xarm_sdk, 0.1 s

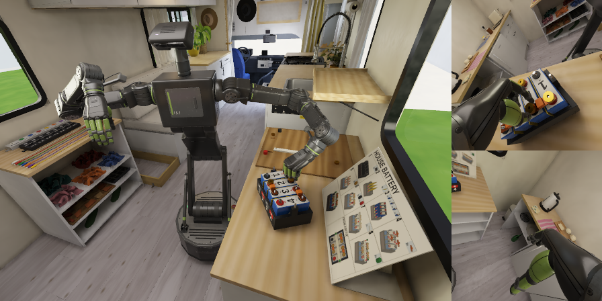R 380 -210 382, 0 -1 -100, 92 39 0, 96, tips 15 -12 123, 21 106 124, 4 106 125, -13 107 122, -28 104 102. L 341 473 136, 1 0 -100, -22 97 0, 4, tips 5 -33 125, 27 -59 126, 6 -45 70, -10 -41 62, -22 -40 56. Base. Camera 1005 281 726, -82 -10 -56, -7 100 -7
right.set_servo_cartesian([380.2, -209.7, 381.9, -180.0, 0.5, 113.0])
right.set_gripper_position(850)
right.move_thumb(15.0, -12.1, 123.1)
right.move_index(21.1, 105.7, 124.2)
right.move_middle(4.0, 106.3, 125.3)
right.move_ring(-12.5, 106.7, 121.6)
right.move_little(-28.1, 104.4, 102.2)
left.set_servo_cartesian([340.8, 473.3, 135.6, -179.9, 0.5, -167.0])
left.set_gripper_position(37)
left.move_thumb(4.9, -32.8, 124.8)
left.move_index(26.6, -59.4, 126.1)
left.move_middle(6.4, -44.6, 69.9)
left.move_ring(-9.7, -41.4, 62.3)
left.move_little(-22.0, -40.4, 55.8)
base.move(0.0, 0.0, 0.0)

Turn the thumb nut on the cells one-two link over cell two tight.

right.set_servo_cartesian([380.4, -209.9, 381.8, -180.0, 0.5, 113.0])
right.move_thumb(14.9, -12.0, 123.1)
left.set_servo_cartesian([341.1, 473.0, 135.2, -179.9, 0.4, -167.1])
left.set_gripper_position(0)
left.move_thumb(0.6, -34.3, 124.3)
left.move_index(29.8, -58.0, 125.6)
left.move_middle(6.4, -44.6, 69.6)
left.move_ring(-9.7, -41.3, 62.0)
left.move_little(-21.8, -40.4, 55.9)
base.move(-0.1, 0.0, 0.0)
